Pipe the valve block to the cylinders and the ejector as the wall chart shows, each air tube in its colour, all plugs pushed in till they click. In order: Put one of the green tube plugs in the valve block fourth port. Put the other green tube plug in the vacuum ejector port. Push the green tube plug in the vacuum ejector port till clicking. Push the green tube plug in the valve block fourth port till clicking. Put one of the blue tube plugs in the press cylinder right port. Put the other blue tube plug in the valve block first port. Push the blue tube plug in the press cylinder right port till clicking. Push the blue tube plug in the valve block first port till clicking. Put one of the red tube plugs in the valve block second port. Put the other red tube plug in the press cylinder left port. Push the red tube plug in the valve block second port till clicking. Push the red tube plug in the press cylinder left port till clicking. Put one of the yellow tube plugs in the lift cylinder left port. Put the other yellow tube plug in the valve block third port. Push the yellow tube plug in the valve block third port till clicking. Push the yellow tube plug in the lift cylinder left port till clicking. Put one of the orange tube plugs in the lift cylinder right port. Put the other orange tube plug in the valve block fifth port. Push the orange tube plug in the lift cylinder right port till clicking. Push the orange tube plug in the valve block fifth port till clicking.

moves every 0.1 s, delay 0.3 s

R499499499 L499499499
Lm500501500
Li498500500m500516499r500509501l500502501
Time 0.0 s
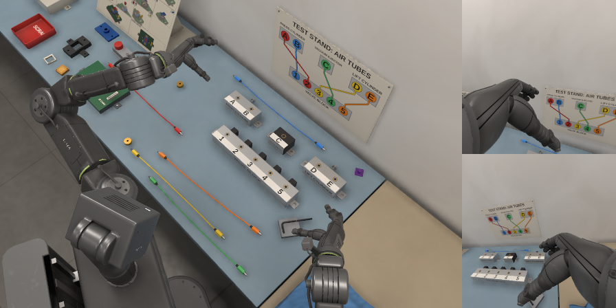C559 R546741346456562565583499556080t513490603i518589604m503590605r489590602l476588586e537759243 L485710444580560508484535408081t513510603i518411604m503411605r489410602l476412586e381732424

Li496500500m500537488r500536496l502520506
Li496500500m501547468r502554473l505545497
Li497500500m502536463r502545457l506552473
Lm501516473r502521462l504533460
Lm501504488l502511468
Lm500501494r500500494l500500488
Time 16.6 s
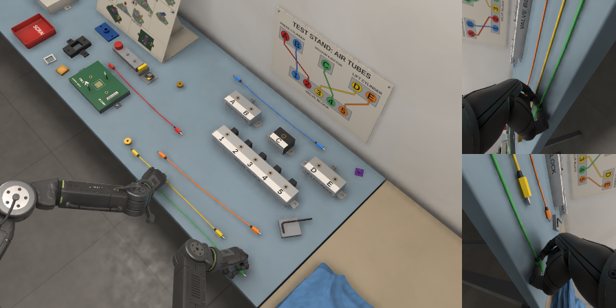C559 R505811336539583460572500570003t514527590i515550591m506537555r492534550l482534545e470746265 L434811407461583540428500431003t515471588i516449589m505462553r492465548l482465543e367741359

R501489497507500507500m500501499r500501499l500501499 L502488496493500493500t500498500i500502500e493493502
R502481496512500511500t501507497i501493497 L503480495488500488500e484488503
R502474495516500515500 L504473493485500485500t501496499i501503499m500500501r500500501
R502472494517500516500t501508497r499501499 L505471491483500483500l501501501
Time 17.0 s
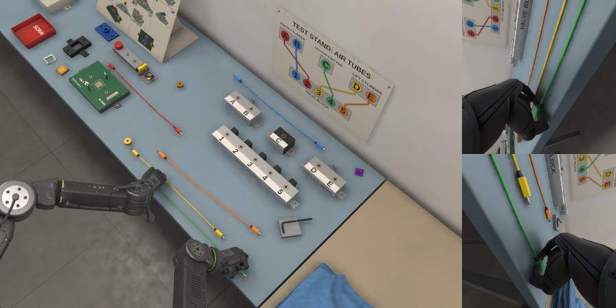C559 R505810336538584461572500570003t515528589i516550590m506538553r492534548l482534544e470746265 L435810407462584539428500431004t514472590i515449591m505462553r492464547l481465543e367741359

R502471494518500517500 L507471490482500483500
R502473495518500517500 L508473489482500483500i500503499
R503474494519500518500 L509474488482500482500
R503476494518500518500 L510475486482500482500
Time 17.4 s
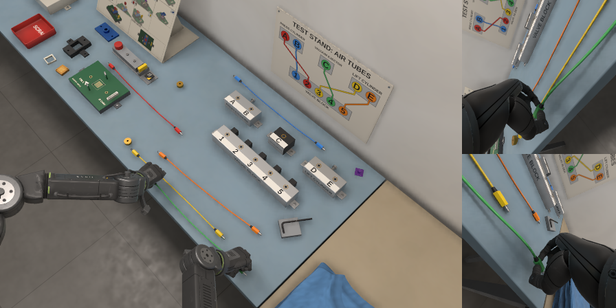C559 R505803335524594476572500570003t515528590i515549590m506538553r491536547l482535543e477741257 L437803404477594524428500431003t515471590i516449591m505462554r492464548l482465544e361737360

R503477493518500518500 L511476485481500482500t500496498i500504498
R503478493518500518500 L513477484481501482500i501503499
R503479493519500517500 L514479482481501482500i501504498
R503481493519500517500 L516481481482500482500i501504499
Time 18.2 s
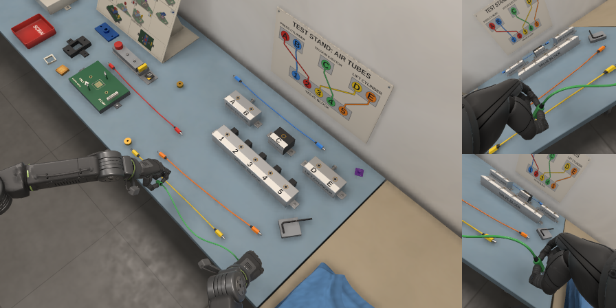C559 R506789333485598516572499569003t515528590i515549591m506538553r491536547l482535543e490740235 L446788394516597483428500431003t514471590i515449591m505462554r492464548l482466544e350738362

R503486492519500517500 L521486474481500482500
R504487491519500517500 L522487472481500482500t501494497i501505497m500499499
R504489491518500518500 L524489470481500482500t501495497i501504498
R504490491518501517500 L525490469482500482500t501494497i501505498
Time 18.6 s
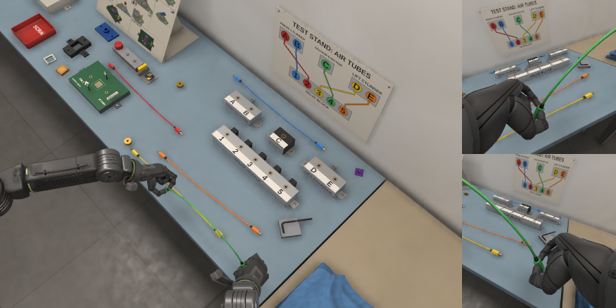C559 R506783332467588535572500569003t515528590i515549591m506538553r491536547l482535543e493743226 L453783386534587464428500431002t515471590i515449591m505463554r491464547l482465543e349741362

R504491491518501517500 L527491467482500483500t500495497i500504498
R505492488519500517500 L530492464482500483500e514518498
R508492483519500517500 L534492458483500484500t500494497i501506497e520517497
R514493477516500515500 L536493455486501486500t501493497e524512496
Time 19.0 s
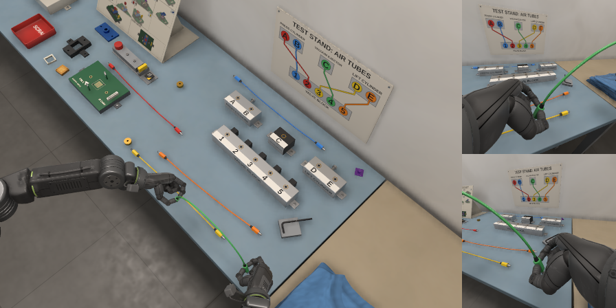C559 R507779330451571551572500569003t515528590i515549591m506538553r491536547l482535543e494749218 L462779376550569448428500431003t515471590i515450591m505462553r491464547l482465543e350746362

R521493470511500510500 L534494457490501491500t501492496i501507496
R520495471506500506500 L525496466t501493497i501506497
R513497481 L515497479t501494497i501505498
R505498491 Lt501497498i501503499
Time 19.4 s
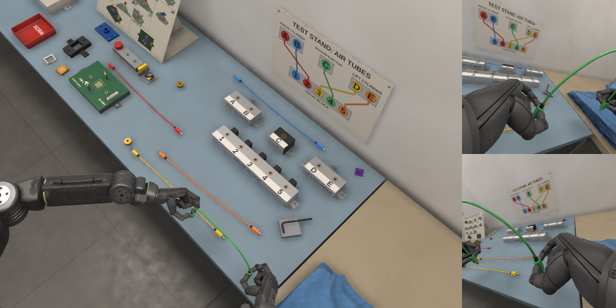C559 R510776325440550563572500569003t515528590i515549591m506538553r491536547l482535543e494758211 L474776363560549437427500431002t514471590i515450591m505462553r491464547l482465543e355751361

Lm500500501
Li500503499r500500501l500501501
hold
hold
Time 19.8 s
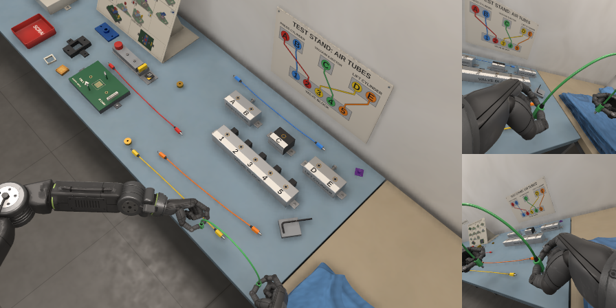C559 R515775319439545565572500569003t515528590i515549591m506538553r491536547l482535543e493761207 L479776356561546435427500432003t515471590i515450591m505462553r491464547l482465543e361750360

hold
R498499500
hold
hold
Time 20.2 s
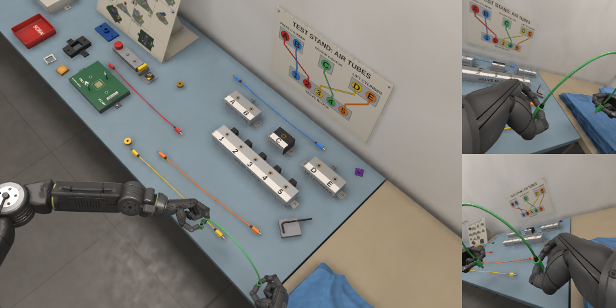C559 R515775319439545565572500569003t515528590i515549591m506538553r491536547l482535543e493761206 L479776356561546435427500432003t515471590i515449591m505462554r491464548l481466544e361750360

R498499500
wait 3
B501501499
B504506497
R499499500 B509512495
B514518492
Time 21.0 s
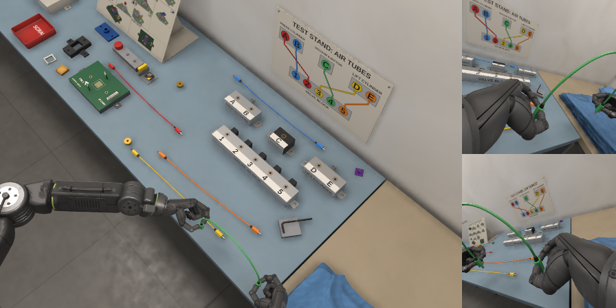C559 R514775319439545565572500569003t515528590i515549591m506538553r491536547l482535543e493761207 L479776356561546435427500432003t515471590i515449591m505462554r491464548l481466544e361750360

B519524489
B523530486
B527535483
L498499500 B530539481
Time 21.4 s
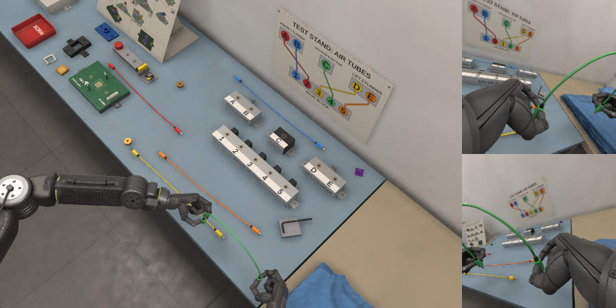C559 R515775324440545566574500568003t515528590i515549591m506538553r491536547l482535543e492761211 L481775361560546434426500433003t515471590i515449591m505462554r491464548l481466544e362750366

B534544479
Rt500507497i502492497 B537547478
B539550476
B541553475
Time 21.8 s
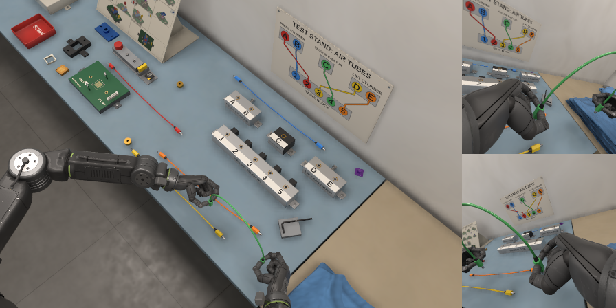C559 R518775336443545569577500564003t515528590i515549591m506538553r491536547l482535543e489761223 L486775375556546431422500437003t515471590i515449591m505462554r491464548l481466544e367750385

B542555474
Lt500497499m500501501 B543555474
B544556474
B544556474
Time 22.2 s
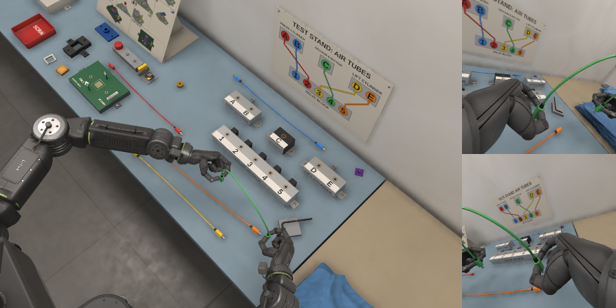C559 R523775353449545573582500558003t514528590i517549591m506538553r491536547l482535543e485761242 L493775394551546427418500443003t515471590i515449591m505462554r491464548l481466544e376750412

B543554474
B541552475
B539551476
B537548477
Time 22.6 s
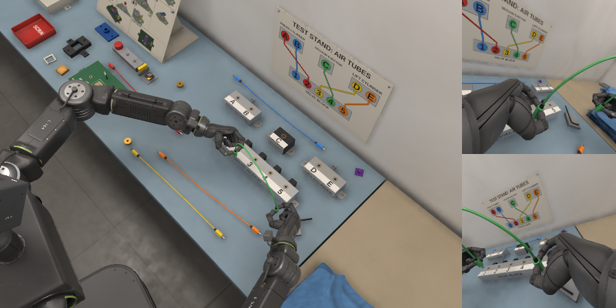C559 R529775371455545577586500551003t514528590i517549591m506538553r491536547l482535543e483761264 L503776415545546423414500450003t515471590i515450591m505463555r491464548l481466544e387750442

B535544479
B531540481
B527536483
B523531485
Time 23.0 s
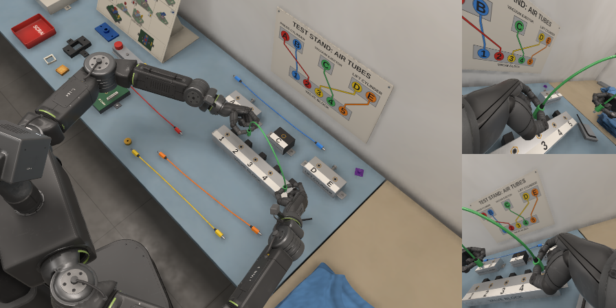C559 R536775387460545580590500545003t514528590i517549591m506538553r491536547l482535543e483761283 L513776432539546420410500456003t515471590i515450591m505463555r491464548l481466544e400750469

B519525488
B515519491
B510513494
Rt502508497i500493496 B505507497
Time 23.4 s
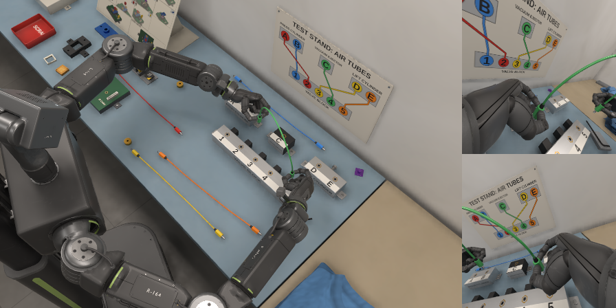C559 R542775397464546582592500540003t514528590i517549591m506538553r491536547l482535543e483761297 L521776444535546418408500461003t515471590i515450591m505463555r491464548l481466544e410750487

hold
hold
hold
hold
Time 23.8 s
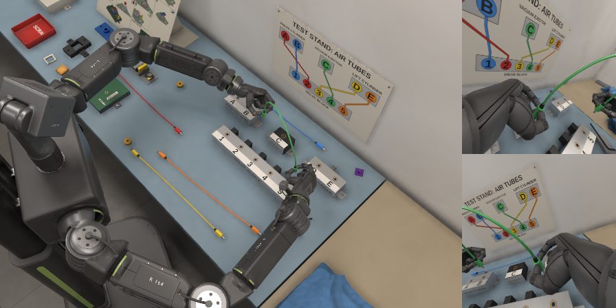C559 R544775401466545582592500539003t514528590i516549591m506538553r491536547l482535543e483761302 L524776448534546418407500462003t515471590i515450591m505463555r491464548l481466544e415750494

hold
hold
hold
hold
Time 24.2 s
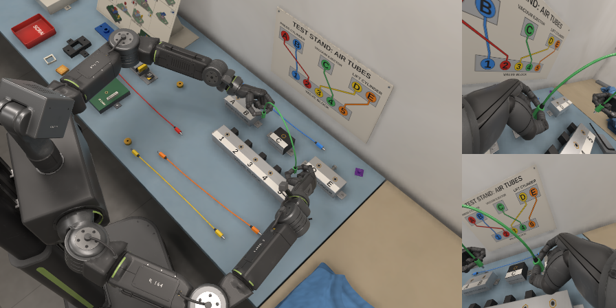C559 R544775400466545582592500539003t515528590i516549591m506538553r491536547l482535543e483761302 L524776447534546418408500462003t515471590i515450591m505463555r491464548l481466544e415750493

Re501505504
Re499515506
Re498523509
Re496530512
Re496530514
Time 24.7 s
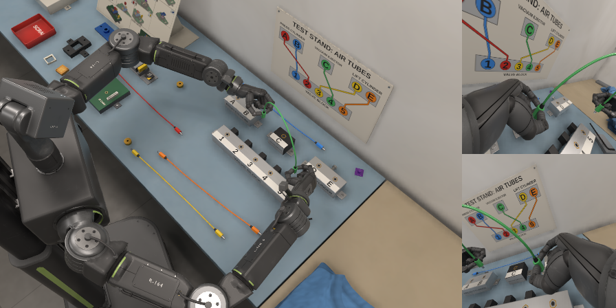C559 R544775400466545582592500539003t515528590i516549591m506538553r491536547l482535543e483761303 L524776447534546418408500462003t515471590i515450591m505463555r491464548l481466544e415750493

R499499500e495532517
Re495532521
Re495527519
hold
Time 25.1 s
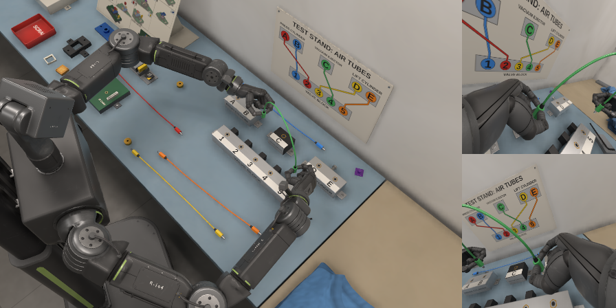C559 R543775400465545582592500539003t515528590i516549591m506538553r491536547l482535543e482769305 L524776447534546418408500462003t515471590i515450591m505463555r491464548l481466544e415750493

hold
hold
hold
hold
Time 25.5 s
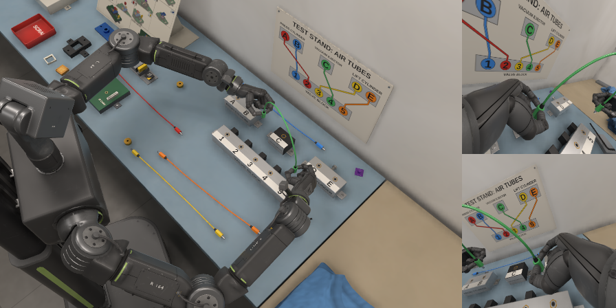C559 R544775400466545582592500539003t515528590i516549591m506538553r491536547l482535543e481778310 L524776447534546418408500462003t515471590i515450591m505463555r491464548l481466544e415750493

R496507506500503500500 L504504506
R493515512500507500500 L510510510500501499500
R483522514500513500500 L521518508499504499500
R474524513499518501500 L530523501498506499500
R467522513499520501500e483520486 L534525491496509499500
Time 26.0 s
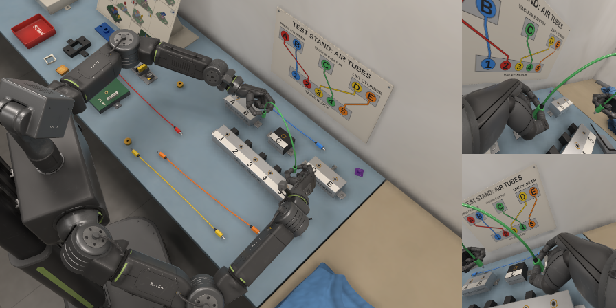C559 R543776401467545583593500537003t515528590i516549591m506538553r491536547l482535543e480779311 L525776448534546418407500462003t515471590i515450591m505463555r491464548l481466544e415750493

R466519515500521500500e482526497 L533524484494510499500t500496499i501505498
R470516516500520500500 L527522482494509499500t500495498i501505497m500499499r500500499
R477514515501518500500 L520520483494507499500t500494498i501506497l500499499
R484515511500514500500 L512518488496504499500t500493497i501506497m500499498
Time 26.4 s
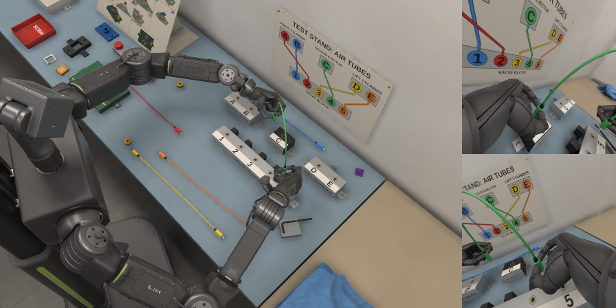C559 R536784406483547587598501519003t515528590i516549591m506538553r491536547l482535543e476783306 L534783448527544414405500469003t514471590i515450591m505463555r491464548l481466544e423762485

R490516507500509500500 L506516492497502499500t501492496i501507496
R494512504500505500500 L502511496t501491496
Lt501494498i501505498r500499499
Lt501497499i501503499
